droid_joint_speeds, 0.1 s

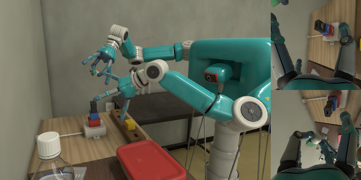R joints 72 46 -40 90 -117 78 114, 630 -177 256, 59 27 -76, -44 90 -2, 18, tips 0 -15 123, 75 0 122, 0 16 123, -77 0 122. L joints 59 8 -29 78 -138 61 -103, 613 -73 181, 53 -66 -53, -83 -53 -16, 126, tips 0 73 123, 96 0 108, 0 -73 123, -96 0 108. Torso joints 427. Base. Camera 838 573 383, -45 -86 -25, -89 46 1

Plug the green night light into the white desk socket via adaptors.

[-0.21, 0.08, -0.05, 0.21, -0.23, -0.33, -0.22, 0.98, 0.000, 0.000, 0.000, 0.000, 0.000, 0.000, 0.000, 0.000, 0.000, 0.000, 0.000, 0.000, 0.12, -0.09, -0.02, -0.21, 0.00, -0.09, -0.01, 0.00, 0.000, 0.000, 0.000, 0.000, 0.000, 0.000, 0.000, 0.000, 0.000, 0.000, 0.000, 0.000, 0.000, 0.000, 0.000, 0.00]
